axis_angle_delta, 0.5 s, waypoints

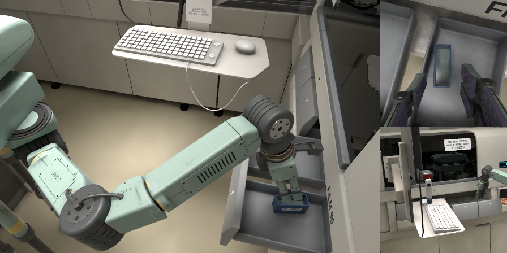R 888 -16 997, 38 5 -92, 15 -99 1, 45. Camera 718 -386 1568, -13 67 -73, 99 17 -2

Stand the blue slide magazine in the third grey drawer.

position: -0.1 -0.1 -8.7; rotation: -0.03 1.00 -0.07 6.7
